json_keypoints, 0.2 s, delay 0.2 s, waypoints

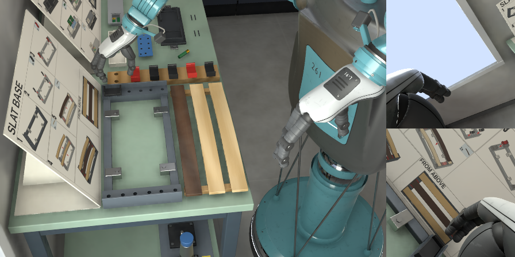R 563 -353 82, 0 0 -100, 99 -16 0, 56, tips 15 11 124, 22 81 125, 4 82 125. L 469 290 397, 0 0 -100, -100 0 0, 96, tips 15 12 123, 21 -106 124, 4 -106 125. Base. Camera 876 658 961, -33 -61 -72, -89 46 2
{"right": {"points": [563.0, -352.9, 202.0, 526.0, -347.4, 81.9, 600.7, -359.2, 82.1], "thumb": [14.8, 10.9, 124.2], "index": [21.5, 81.5, 125.2], "middle": [3.9, 81.8, 124.9]}, "left": {"points": [468.5, 289.8, 517.0, 410.6, 289.6, 397.0, 526.6, 289.5, 397.1], "thumb": [15.2, 12.0, 123.1], "index": [21.2, -105.7, 124.2], "middle": [4.1, -106.2, 125.3]}, "base": [0.0, 0.0, 0.000]}

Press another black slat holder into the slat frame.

{"right": {"points": [517.4, -362.2, 204.3, 482.5, -375.8, 84.3, 552.4, -349.2, 84.3], "thumb": [15.1, 11.4, 124.2], "index": [21.5, 80.7, 125.2], "middle": [3.9, 81.1, 124.9]}, "left": {"points": [468.5, 289.4, 516.9, 410.5, 289.3, 396.9, 526.5, 289.3, 396.9]}, "base": [0.2, 0.4, 0.000]}
